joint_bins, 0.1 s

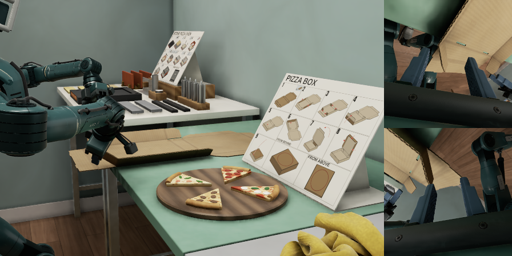R joints 90 79 -96 131 121 -52 74, 329 -157 860, 0 72 -69, -59 -56 -58, 36. L joints 82 67 -74 117 114 -74 68, 391 182 886, -2 -54 -84, 35 -79 50, 54. Torso joints 255. Base. Camera 118 -1331 1198, 38 90 -22, 92 -38 0

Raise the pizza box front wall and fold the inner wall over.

118 137 123 131 134 137 104 84 134 110 126 112 115 113 111 145 128 128 128 128
